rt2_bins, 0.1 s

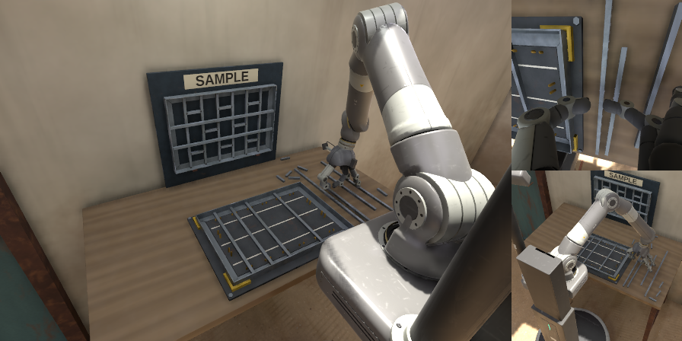R 529 -245 52, 0 18 -98, 3 -98 -18, 18, tips 0 -22 158, 30 125 157, 0 20 160, -30 125 157. Base. Camera -110 457 680, 74 -41 -53, -47 -88 3

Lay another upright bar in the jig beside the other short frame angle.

0 129 109 128 117 128 128 224 128 128 128 128 128 128 128 128 128 128 128 128 128 128 128
